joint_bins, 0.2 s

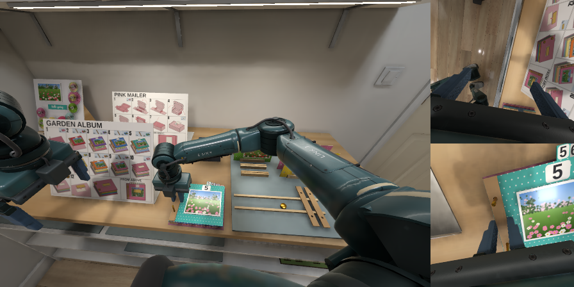R joints 81 14 -98 91 -100 81 -77, 436 -2 36, 1 -1 -100, -42 -91 0, 19. L joints 132 48 -125 118 -74 82 125, 402 232 220, 7 14 -99, 90 -44 0, 108. Torso joints 370. Base. Camera 111 -30 512, 75 -27 -61, -34 -94 0

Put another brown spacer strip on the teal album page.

128 128 128 128 128 128 128 79 128 128 128 128 128 128 128 251 128 128 128 128
